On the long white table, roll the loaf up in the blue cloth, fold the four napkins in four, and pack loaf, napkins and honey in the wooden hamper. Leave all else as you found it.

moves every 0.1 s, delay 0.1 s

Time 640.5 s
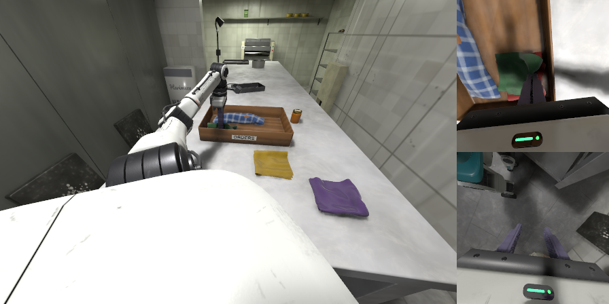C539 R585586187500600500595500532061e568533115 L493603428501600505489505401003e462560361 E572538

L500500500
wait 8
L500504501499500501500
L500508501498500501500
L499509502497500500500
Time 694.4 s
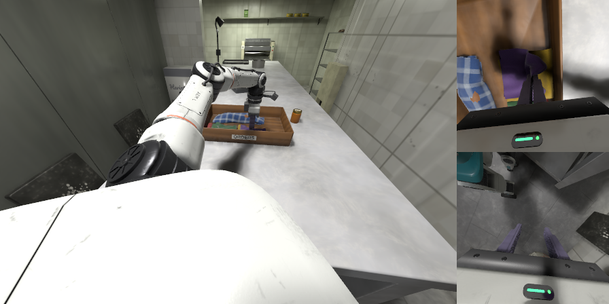C539 R585586187500600500595500532061e568533115 L531610427500600504489504401004e487531364 E572538

hold
L500500498499500500510
L500500496498500500518
L499500494
L500500494500501500515
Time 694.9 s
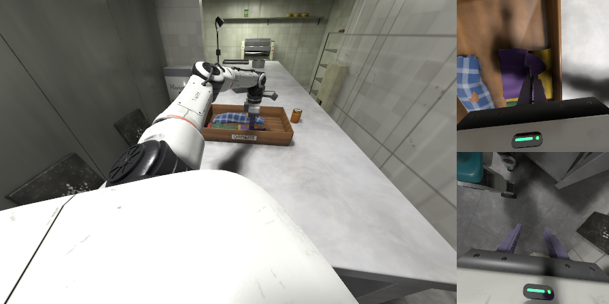C539 R585586187500600500595500532061e568533115 L531610426500600503489503401015e487531364 E572538

L500500495
L499500495500500500500
L499499497
L499497499
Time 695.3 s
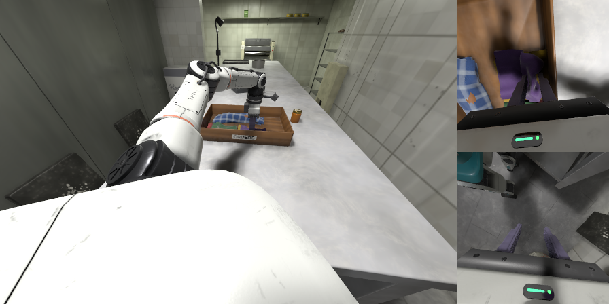C539 R585586187500600500595500532061e568533115 L531609423501600503489503401030e483531364 E572538

hold
hold
hold
hold
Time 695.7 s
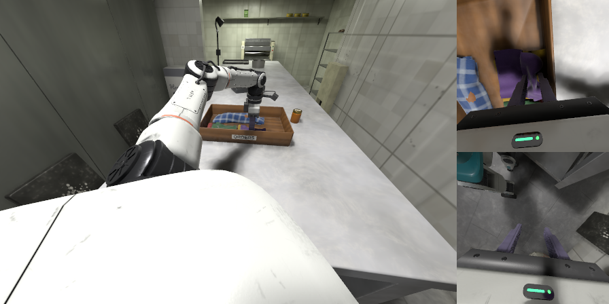C539 R585586187500600500595500532061e568533115 L531609423500600503489503401030e483531364 E572538

L501491500
L501482501
L500479501
L500479500501500500500
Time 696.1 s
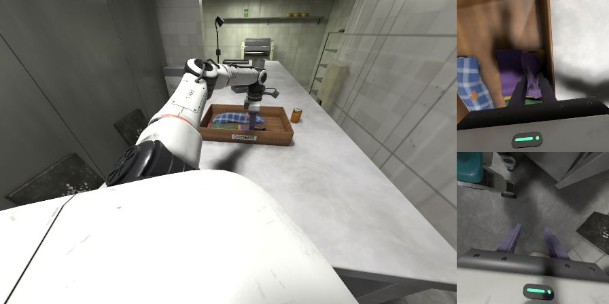C539 R585586187500600500595500532061e568533115 L531605423501600503489503401030e483529364 E572538

L500480500
L500480500502499500500e498489498
L501479499
L501479499502500500500
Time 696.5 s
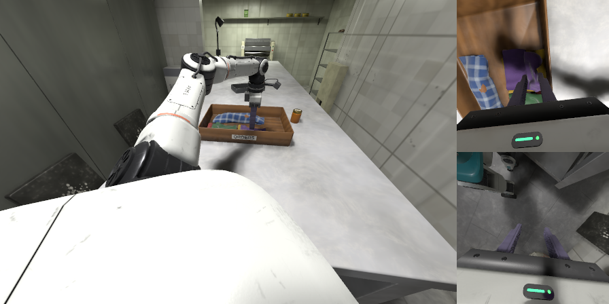C539 R585586187500600500595500532061e568533115 L531596423501600505489505401030e482526363 E572538

L501480500502500500500
L501481500502500500500
L501488499
hold
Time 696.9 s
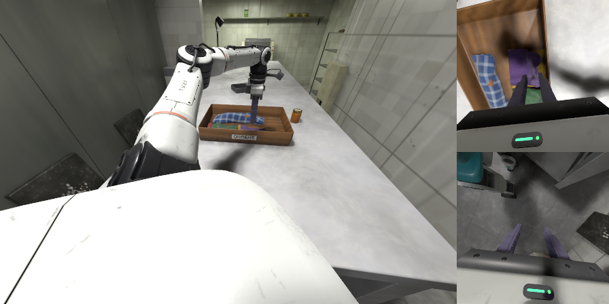C539 R585586187500600500595500532061e569533115 L532587423501600508489508401030e481522362 E572538

hold
hold
L501507502499500498500
L502513503498501496500
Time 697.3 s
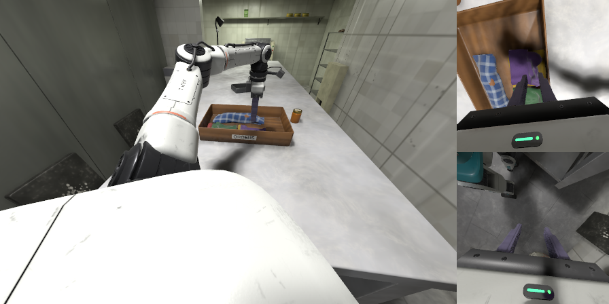C539 R585586187500600500595500532061e568533115 L532586423501600508489508401030e481522362 E572538

L502516504498501495500
L502516504498500495500
L502516503498500494500
L502515503498500494500
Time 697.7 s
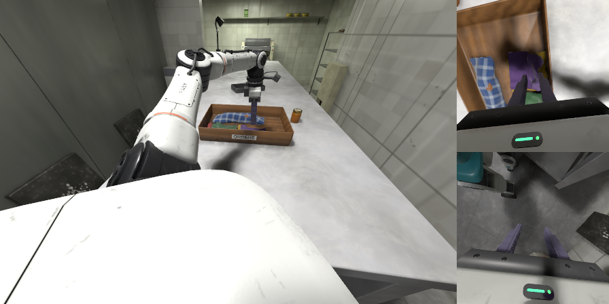C539 R585586187500600500595500532061e568533115 L533592424507600505489506401030e480525363 E572538

L502515504498500495500
L502516503497501495500
L502516503497501495500
L501515503498500494500
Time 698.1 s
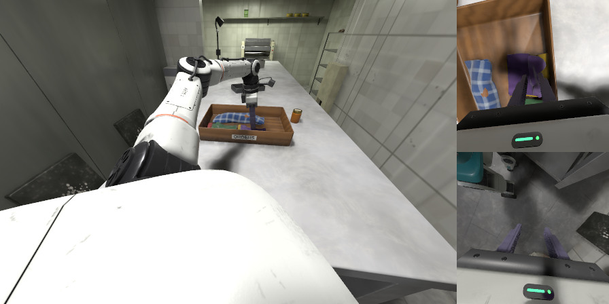C539 R585586187500600500595500532061e568533115 L533599426516599501489503401030e479529364 E572538

L501515503499500494500
L501516502498500496500
L501516501499500498500
L501514500500500499500
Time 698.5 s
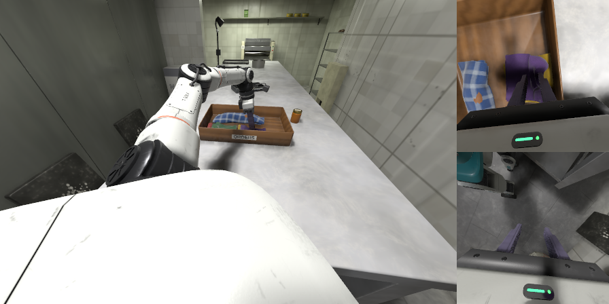C539 R585586187500600500595500532061e569533115 L534606427523597498489501401030e479533364 E572538

L500509500e502499500
hold
hold
hold
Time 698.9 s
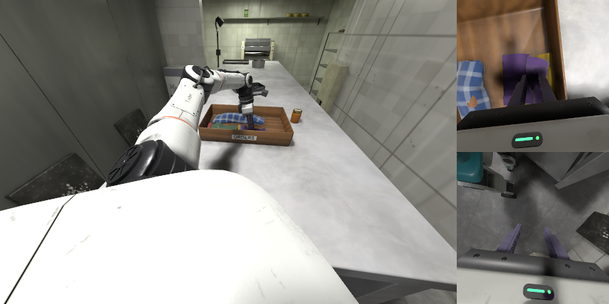C539 R585586187500600500595500532061e569533115 L534610427524597498489501401030e480533364 E572538

hold
L500501500
L500502500
L500503500
hold
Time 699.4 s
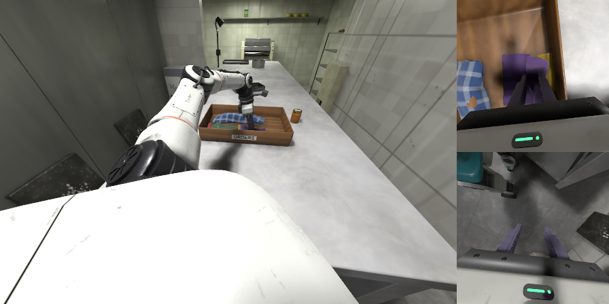C539 R585586187500600500595500532061e568533115 L534611427524597498489501401030e480534364 E572538

hold
L500501500
hold
L500501501500500500506
L500501502
L501501503500500500511
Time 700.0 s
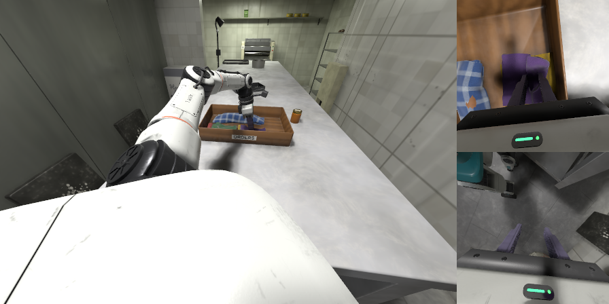C539 R585586187500600500595500532061e568533115 L534611427524597498489501401030e480534364 E572538

L500501503
L500500503500500500505
L501501503
L501501503500500500505
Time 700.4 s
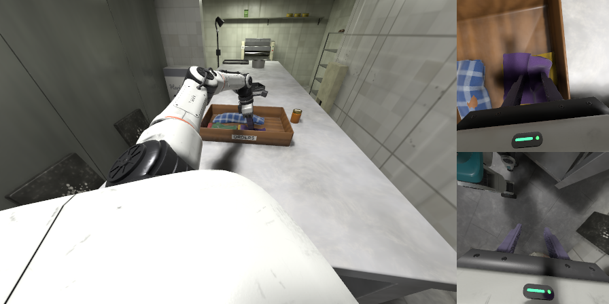C539 R585586187500600500595500532061e569533115 L534611428524597498489501401046e482534364 E572538

L501501502
L500501502500500500505
L500501503
L500501503501500500505
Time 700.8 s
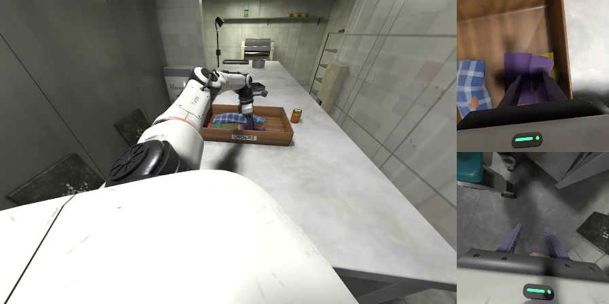C539 R585586187500600500595500532061e568533115 L534612429524597498489500401056e485535364 E572538

L501502503
L500502503
hold
hold
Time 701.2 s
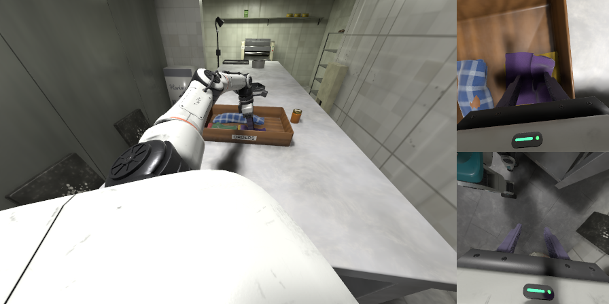C539 R585586187500600500595500532061e568533115 L534612430524597498489501401061e486536364 E572538

hold
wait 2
L501502501499500499500
L500503501499500498500
L500503501499500498500
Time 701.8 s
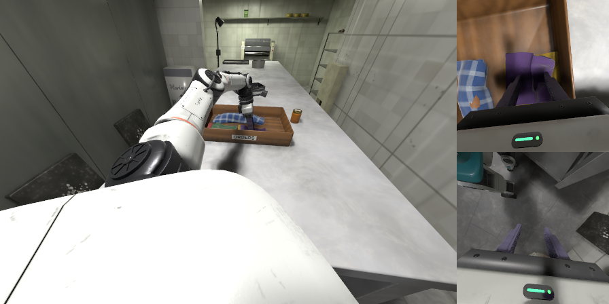C539 R585586187500600500595500532061e569533115 L534612430525597497489500401061e487536364 E572538

L500503500498500498500
L500503500498500498500
L500503500499500498500
hold
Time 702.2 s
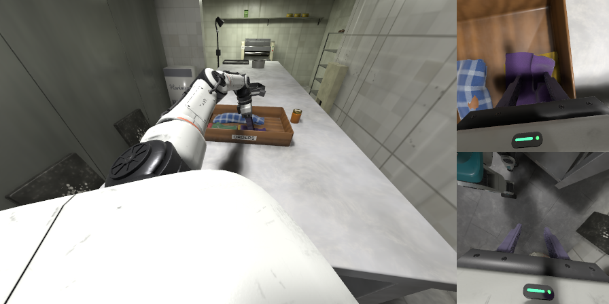C539 R585586187500600500595500532061e568533115 L534612430528596495489499401061e489535364 E572538

hold
Le507496499
L500503500500500500505
L500503499
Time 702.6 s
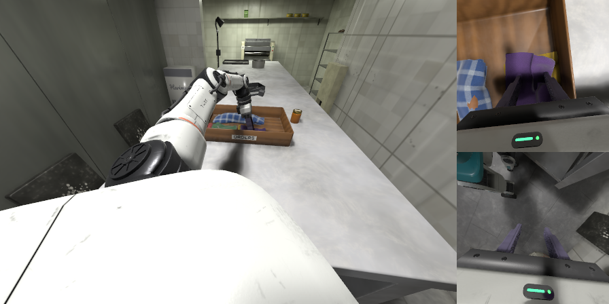C539 R585586187500600500595500532061e569533115 L534612430529596495489498401061e490535364 E572538

L500503498499500500510
L500503498
L500503497500500501506
L499503496e492497502
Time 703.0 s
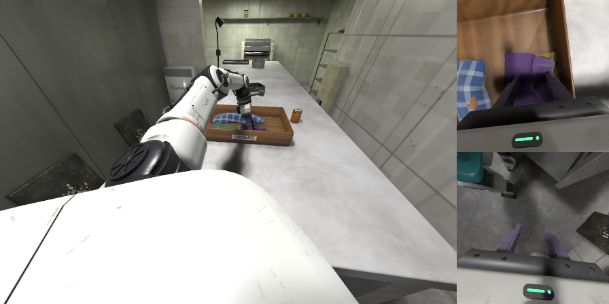C539 R585586187500600500595500532061e569533115 L534612430529596495489498401071e490534364 E572538

L499503497499500500504e492501500
L499503497e495502501
L499503497e495501501
hold
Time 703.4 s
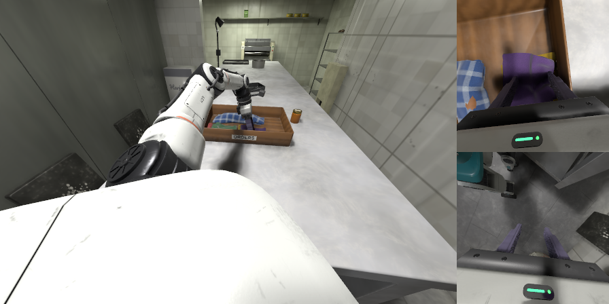C539 R585586187500600500595500532061e569533115 L534612429529596495489499401081e487533364 E572538

hold
hold
L499494499499500501497
L499485499499500501506
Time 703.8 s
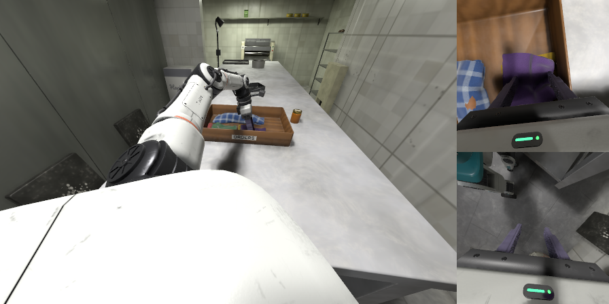C539 R585586187500600500595500532061e568533115 L534612429529596496489499401081e486533364 E572538

L500479500501500502500
L499478499503500505500
L499479499503500507500
L498479499504500507500
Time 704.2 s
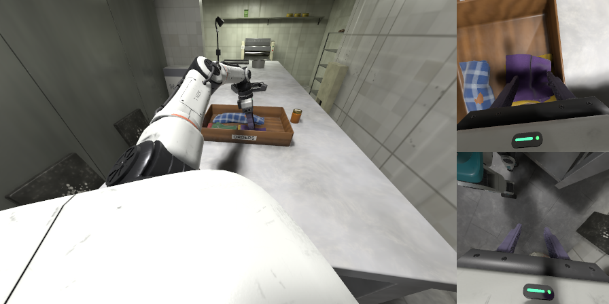C539 R585586187500600500595500532061e569533115 L534604428525597497489500401077e485528363 E572538

L498479499504500507500
L498479498504500507500
L498479498505499508500e501486496
L498479498506499508500e499484494
